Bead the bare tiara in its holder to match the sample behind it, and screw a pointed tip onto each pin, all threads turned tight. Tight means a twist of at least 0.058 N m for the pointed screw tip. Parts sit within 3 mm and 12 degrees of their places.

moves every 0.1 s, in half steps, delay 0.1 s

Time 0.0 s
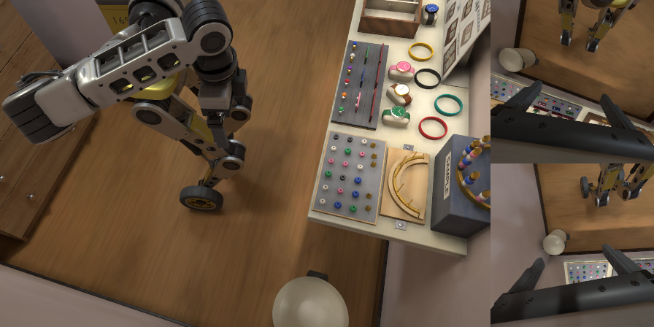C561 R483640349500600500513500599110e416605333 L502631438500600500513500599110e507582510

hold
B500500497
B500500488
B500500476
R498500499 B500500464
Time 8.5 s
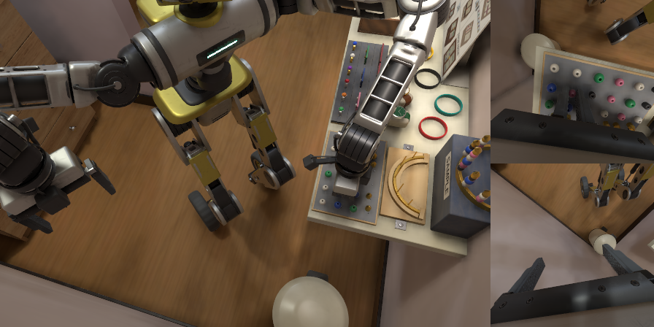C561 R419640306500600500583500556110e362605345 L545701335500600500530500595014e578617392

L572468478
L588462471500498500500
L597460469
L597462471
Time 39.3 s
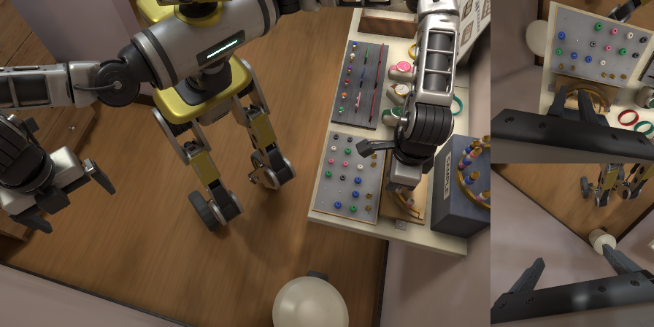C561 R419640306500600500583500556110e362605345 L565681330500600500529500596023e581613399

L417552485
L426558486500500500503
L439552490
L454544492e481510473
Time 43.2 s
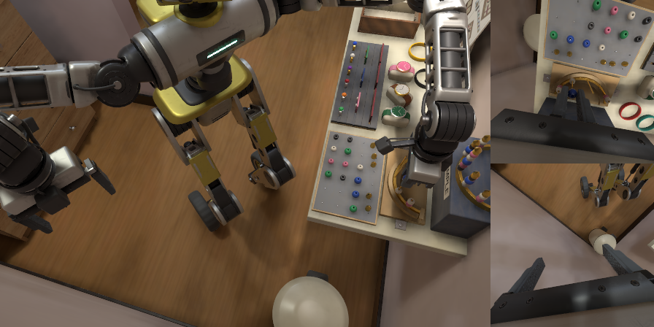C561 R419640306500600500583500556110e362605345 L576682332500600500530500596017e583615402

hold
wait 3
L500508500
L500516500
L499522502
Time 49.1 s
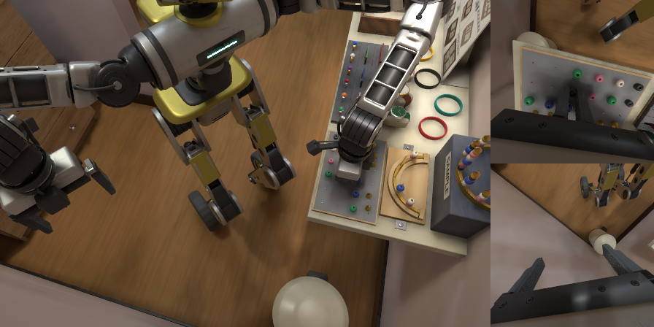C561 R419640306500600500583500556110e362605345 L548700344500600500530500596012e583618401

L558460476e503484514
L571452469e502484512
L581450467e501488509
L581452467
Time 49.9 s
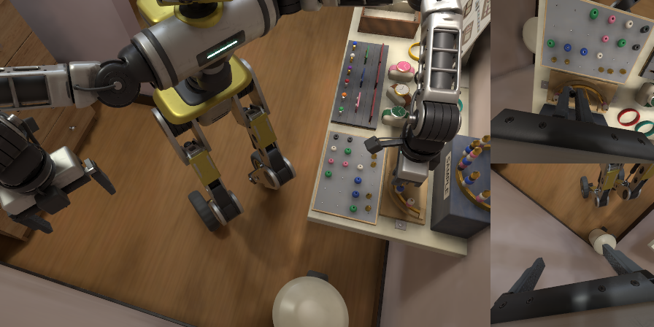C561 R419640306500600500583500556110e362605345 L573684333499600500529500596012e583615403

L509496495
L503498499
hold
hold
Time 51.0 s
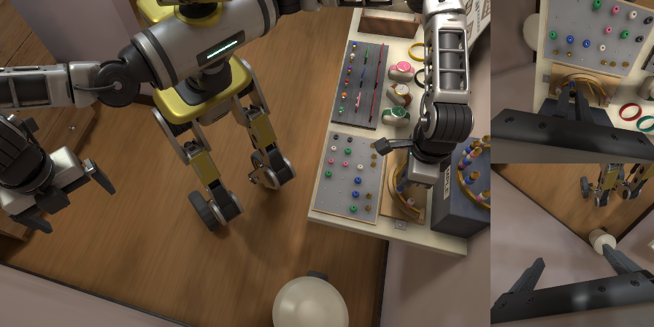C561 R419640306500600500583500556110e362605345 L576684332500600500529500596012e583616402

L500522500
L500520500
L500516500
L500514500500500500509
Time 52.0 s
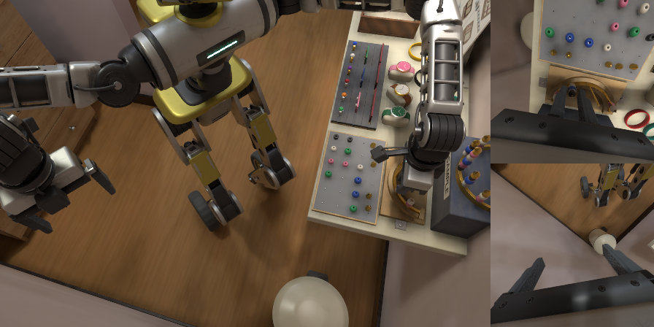C561 R419640306500600500583500556110e362605345 L576690332500600500529500596021e584619401

L499468502
L493446506
L486432514e499462519
L474440526e500462526
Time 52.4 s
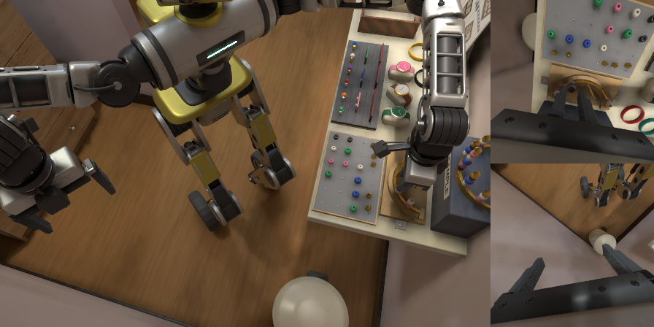C561 R419640305500600500583500556110e362605345 L576684332500600500530500596021e583616403

L462460539
L448490552
L439514563
L432538569
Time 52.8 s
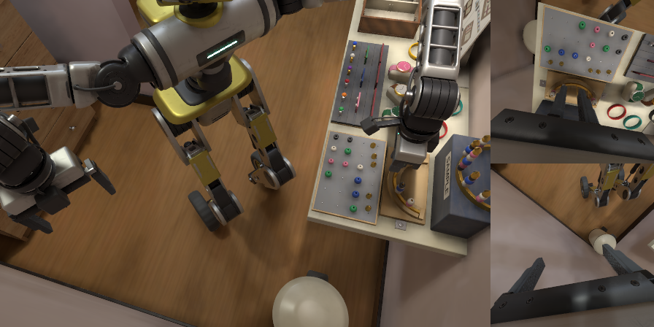C561 R419640305500600500583500556110e362605345 L568675340500600500530500596021e584610410

L432552569e510506528
L434562566e508512516
L437564563e509518510
L447562554e507518503
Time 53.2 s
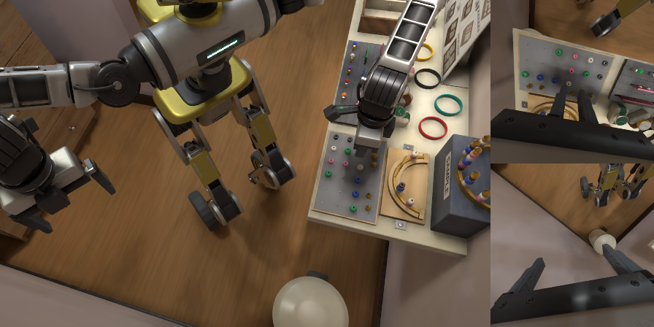C561 R419640306500600500583500556110e362605345 L554686354500600500530500596021e587612416

L458552543e502516494
L471536527e502510494
L483520515
L493508506
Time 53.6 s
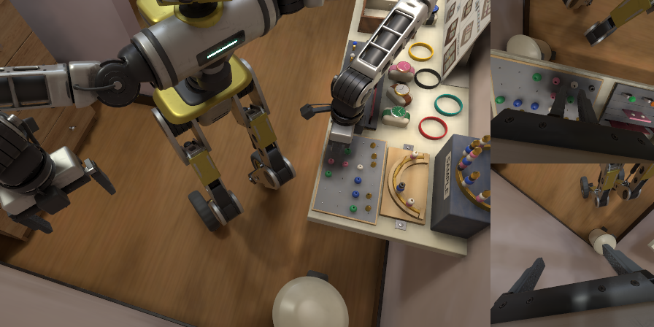C561 R419640306500600500583500556110e362605345 L545697364500600500529500596021e588615415

L499502502
hold
hold
hold
L501512498
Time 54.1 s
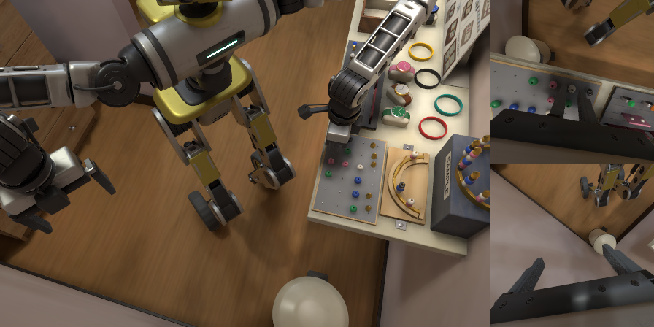C561 R419640306500600500583500556110e362605345 L544698365500600500530500596021e588615415

L501522498
L500524500
L500520500
hold
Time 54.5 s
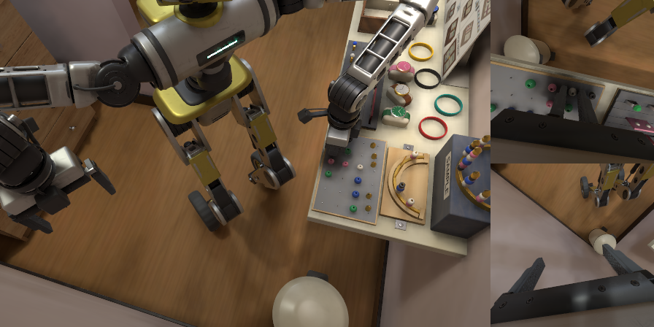C561 R419640305500600500583500556110e362605345 L544702365500600500530500596021e588617414

L500504500
hold
L499500502500500500491
hold
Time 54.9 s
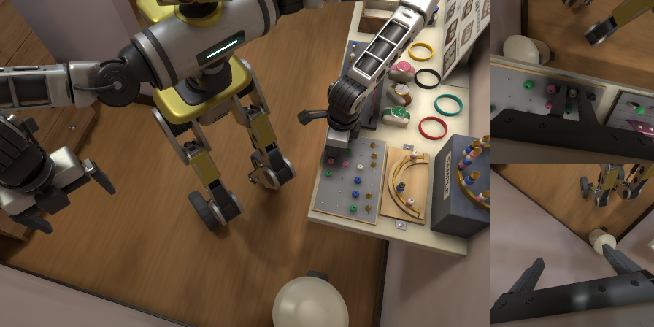C561 R419640306500600500583500556110e362605345 L544703365500600500529500596016e588618413

L500500500500500500497
hold
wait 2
L503486499
L510472498
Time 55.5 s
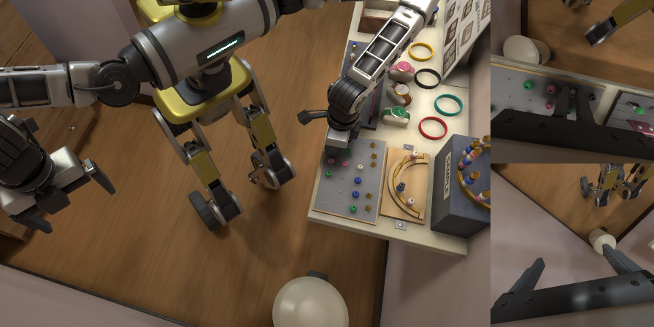C561 R419640306500600500583500556110e362605345 L544702365500600500529500596014e588618413

L531458489
L553452477
L577452467
L591456462e503490525
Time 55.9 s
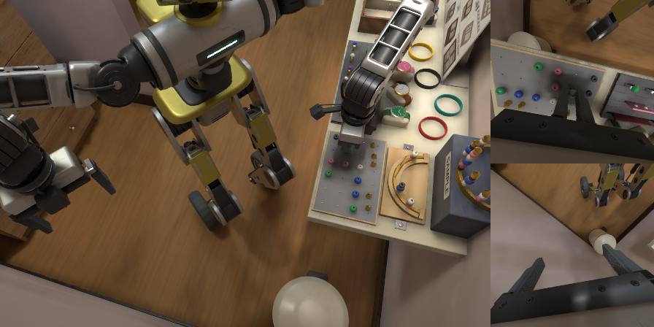C561 R419640306500600500583500556110e362605345 L552693361500600500530500596014e588615418

L599460461e500490515
L597464460e499496502
L586472464e498496495
L573478470
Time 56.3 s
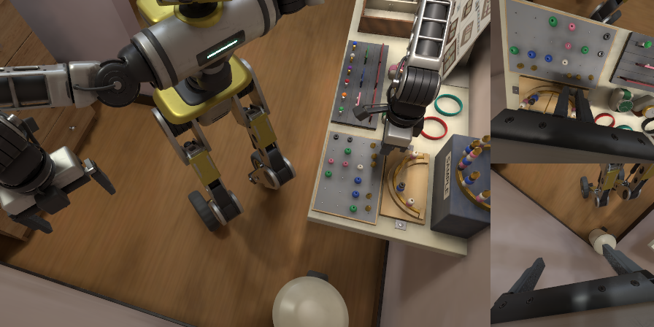C561 R419640306500600500583500556110e362605345 L574684352499600500529500596013e589614421

L550486479
L527494487
L510500496
L503500499
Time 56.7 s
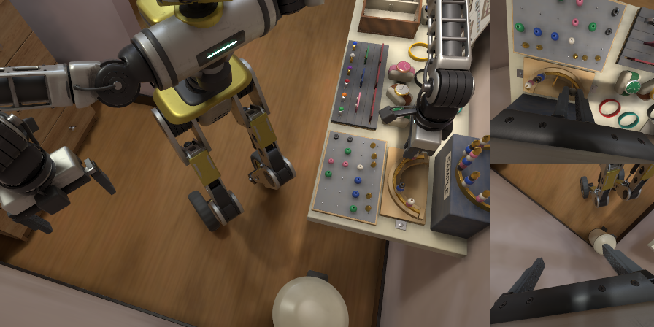C561 R419640306500600500583500556110e362605345 L581683349499600500530500596013e588614419

hold
hold
hold
hold
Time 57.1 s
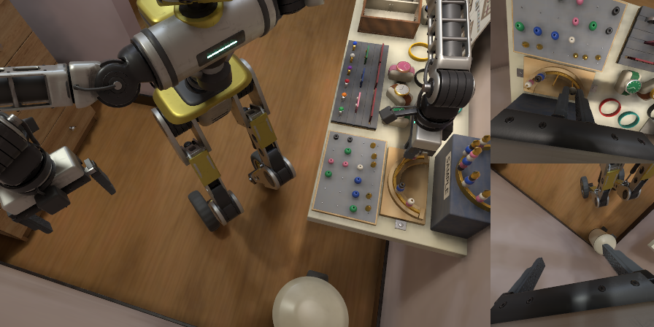C561 R419640306500600500583500556110e362605345 L582683349500600500530500596013e588614419

hold
hold
L500500500497500497500
L500500500493500491500
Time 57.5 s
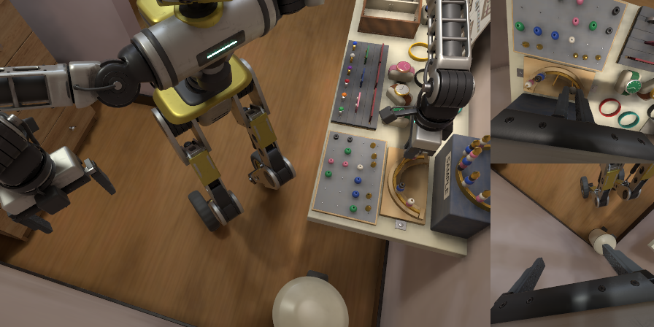C561 R419640306500600500583500556110e362605345 L582683349500600500529500596013e588614419

L500500500489500485500
L500500500486500481500
L502500501482498475500
L502500501481496473500
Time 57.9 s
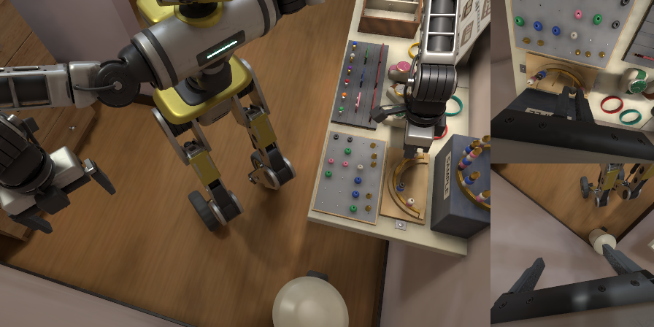C561 R419640305500600500583500556110e362605345 L582683349512599491530505595013e589613422

L500500500479496472500
L501500498479498472500
L500500500480498474500
L500500500485496479500
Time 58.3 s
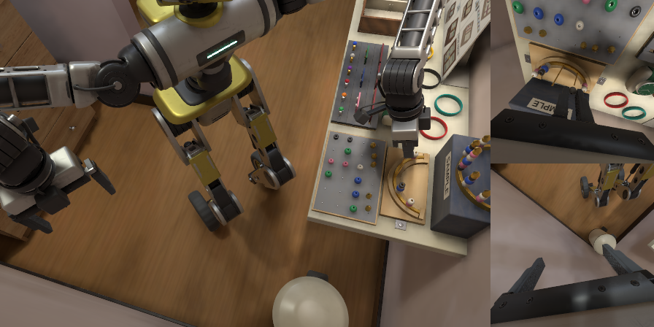C561 R419640306500600500583500556110e362605345 L582683349534591476529514595013e589612426

L500498500489496485500
L498500499491498490500
hold
L500500500499500497500
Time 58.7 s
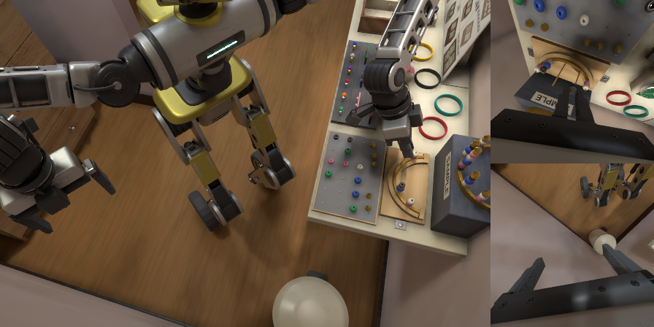C561 R419640306500600500583500556110e362605345 L582683349542586470529518594013e589612426

hold
hold
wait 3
L502502501496498490500
L502504501491496481500e503514488
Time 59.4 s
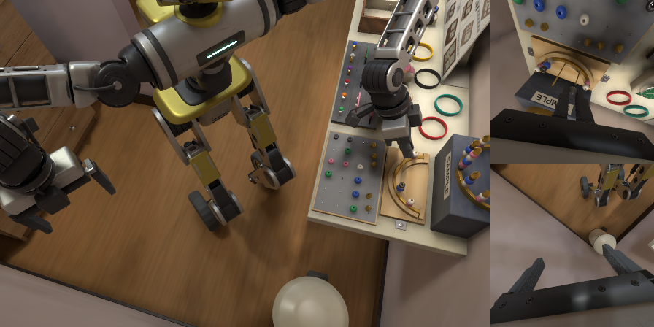C561 R419640306500600500583500556110e362605345 L582682349543586470529518594013e589612426

L502504501490496478500
L502504501490496483500
L500506500
L498508499
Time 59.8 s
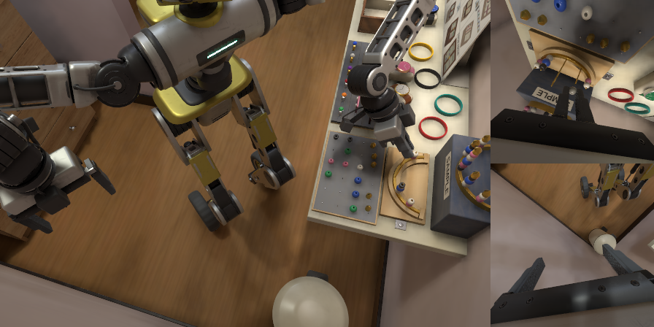C561 R419640306500600500583500556110e362605345 L582683349555576466529521593013e589615423

L500508500
L500510500
L500510500
L500508500
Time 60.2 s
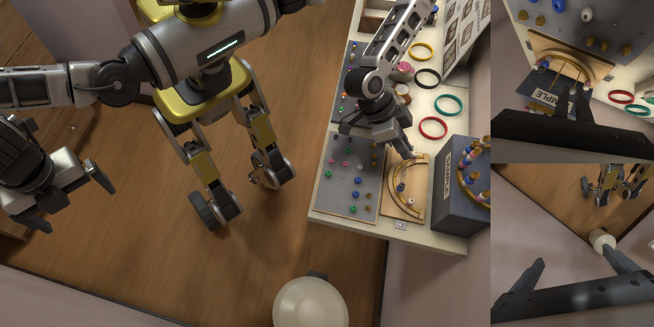C561 R419640306500600500583500556110e362605345 L582685349555576466529521593013e589615423

L500508500
L500508500
hold
L500502500
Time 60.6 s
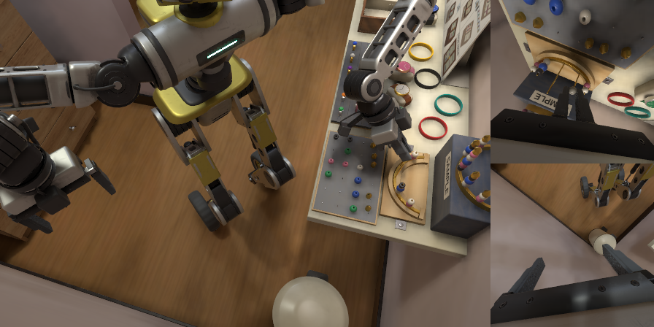C561 R419640306500600500583500556110e362605345 L582687349555576466529521593013e589616422

hold
hold
L500512500
L500522500
L500526500
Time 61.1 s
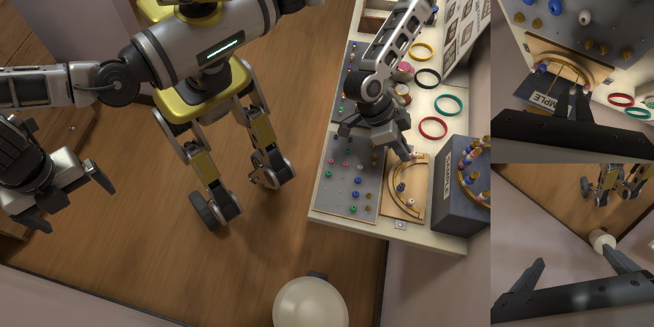C561 R419640306500600500583500556110e362605345 L582688349555576466529521593013e590617422

L500524500
L499526502
L500524500
L500518500
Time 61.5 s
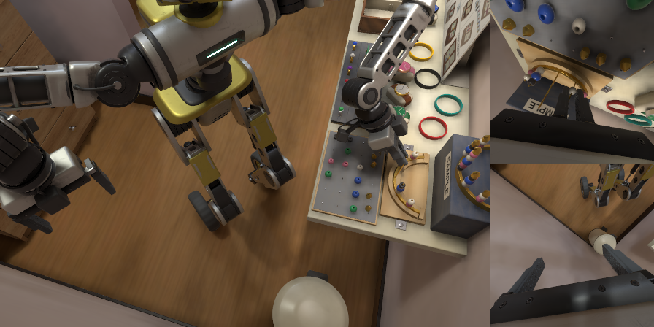C561 R419640306500600500583500556110e362605345 L582693349555576466529521593013e590620420

L500508500501500498510
L500502500
L500502500500500500500
hold
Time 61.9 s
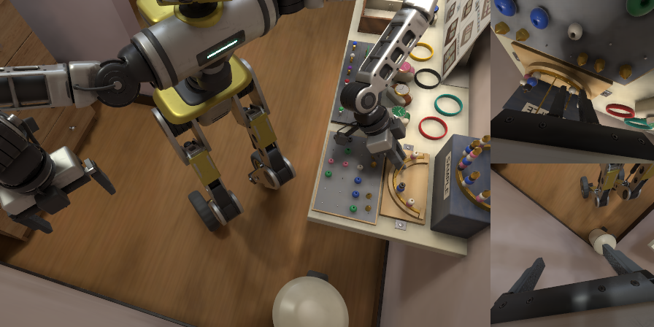C561 R419640306500600500583500556110e362605345 L582696349556576466529520593023e590621419

L500500500
hold
hold
L500486500500500500503
L500468500
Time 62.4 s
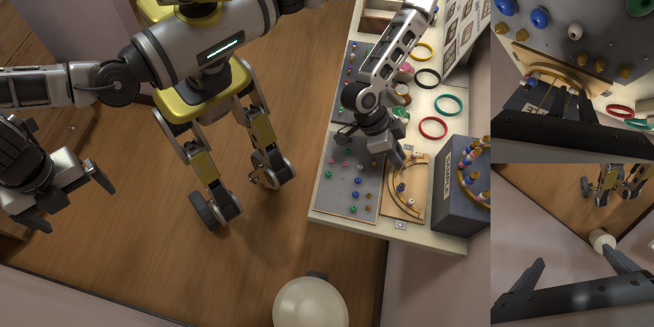C561 R419640306500600500583500556110e362605345 L582696349556576466529521593025e590621419

L500446500
L498432499
L492430499502500505500
L483436495506502511500
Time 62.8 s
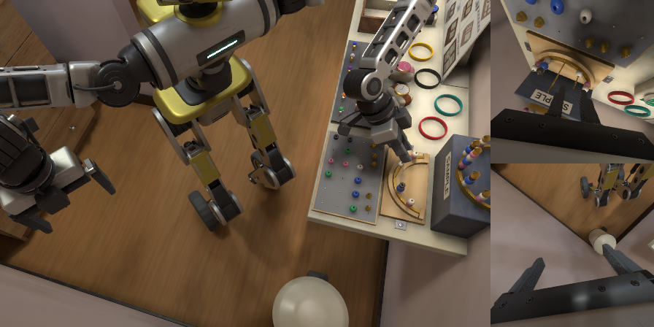C561 R419640306500600500583500556110e362605345 L582684349555576466529521593026e590616422

L473460491514504519500
L462488487518504525500e490476478
L457512484519504527500
L454526485520506530500
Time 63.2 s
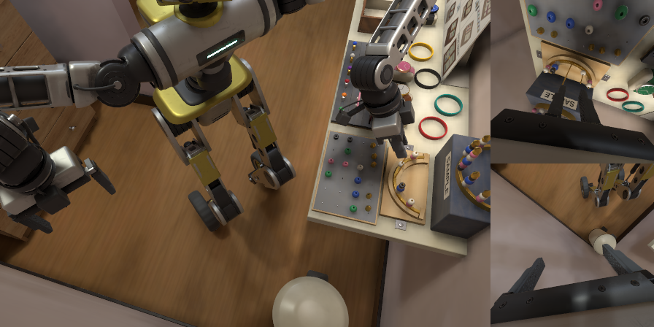C561 R419640306500600500583500556110e362605345 L575677347542586473529516595026e588611422

L454536485520506530500
L452542485520504530500
L452548486520502530500
L453552487520502530500
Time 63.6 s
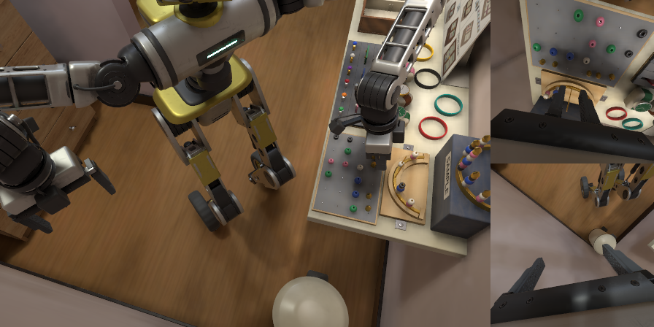C561 R419640306500600500583500556110e362605345 L565685344521597486529507595026e587613414

L457552489518502529500
L463548489515500526500
L475536492510500517500
L488524497
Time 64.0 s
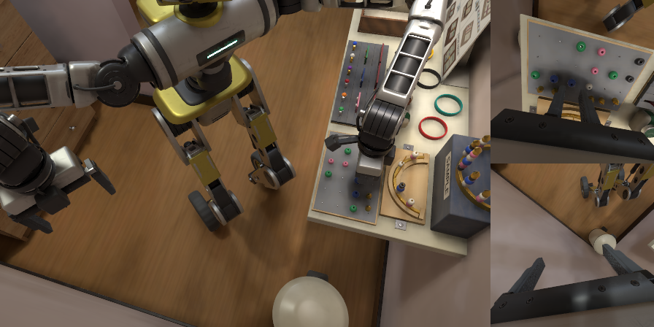C561 R419640305500600500583500556110e362605345 L557696341502600499529501596026e585619405

L496510498
L500504500500500500500
hold
hold
hold
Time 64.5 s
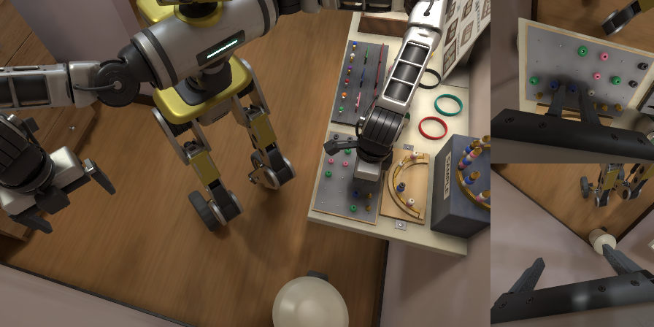C561 R419640306500600500583500556110e362605345 L556698341500600500530500596026e585622403

L500510500
L499520502
L499522502
L500518500
hold
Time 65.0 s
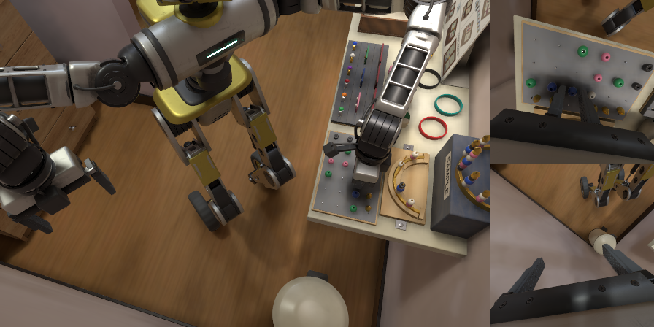C561 R419640306500600500583500556110e362605345 L556701341500600500529500596026e585623403

L500504500
hold
L500500500500500500488
hold
hold
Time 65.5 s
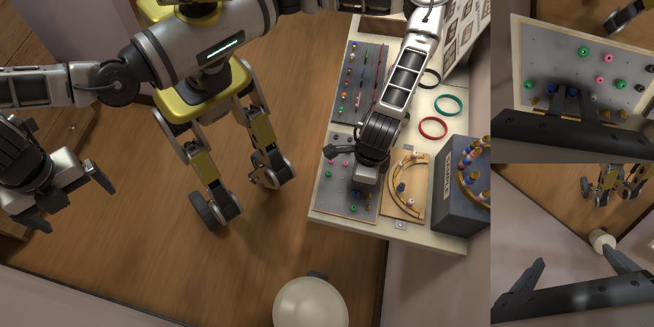C561 R419640306500600500583500556110e362605345 L556702341500600500529500596026e585624403

hold
hold
L500500500500500500497
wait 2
L500484500
L502464501e500480506
L510440502e501464518
